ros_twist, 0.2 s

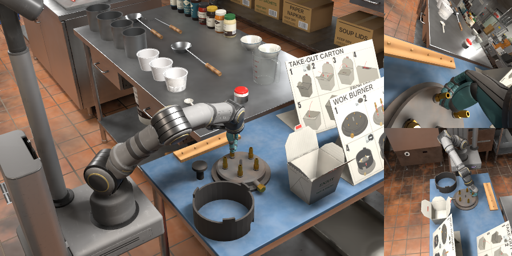R 531 39 953, -10 -10 -99, 70 70 -15, 7, tips 10 28 104, 20 49 105, 5 47 105. Base. Camera -234 -1020 1906, 42 72 -55, 85 -53 -5

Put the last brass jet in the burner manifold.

twist: {linear: {x: 0.001, y: 0.000, z: 0.002}, angular: {x: -0.02, y: 0.13, z: -2.03}}
gripper: {position: 0.000}
thumb: {thumb_x: 0.003, thumb_y: 0.005, thumb_z: -0.005}
index: {index_x: 0.000, index_y: 0.000, index_z: 0.000}
middle: {middle_x: 0.000, middle_y: 0.000, middle_z: 0.000}
cmd_vel: {linear: {x: 0.000, y: 0.000}, angular: {z: 0.00}}
